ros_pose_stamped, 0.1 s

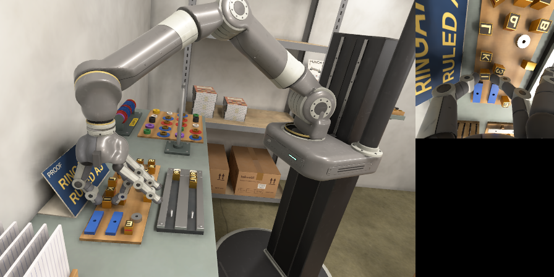R 700 58 41, -4 2 -100, -97 25 4, 20, tips 0 -23 176, 30 123 159, 0 21 178, -30 125 157. Base. Camera 726 636 463, -40 -83 -39, -91 38 13
pose: {position: {x: 0.7002, y: 0.0581, z: 0.0410}, orientation: {x: 0.614, y: -0.789, z: -0.018, w: 0.009}}
gripper: {position: 0.0200}
thumb: {thumb_x: 0.0000, thumb_y: -0.0227, thumb_z: 0.1761}
index: {index_x: 0.0303, index_y: 0.1225, index_z: 0.1590}
middle: {middle_x: 0.0000, middle_y: 0.0206, middle_z: 0.1783}
ring: {ring_x: -0.0303, ring_y: 0.1250, ring_z: 0.1566}
base: {forward: 0.0000, left: 0.0000, turn_left: 0.000}

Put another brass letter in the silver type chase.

pose: {position: {x: 0.7002, y: 0.0580, z: 0.0405}, orientation: {x: 0.614, y: -0.789, z: -0.018, w: 0.010}}
gripper: {position: 0.0028}
thumb: {thumb_x: 0.0000, thumb_y: -0.0147, thumb_z: 0.1731}
index: {index_x: 0.0303, index_y: 0.1195, index_z: 0.1610}
middle: {middle_x: 0.0000, middle_y: 0.0086, middle_z: 0.1733}
ring: {ring_x: -0.0303, ring_y: 0.1180, ring_z: 0.1626}
base: {forward: 0.0002, left: 0.0000, turn_left: 0.000}
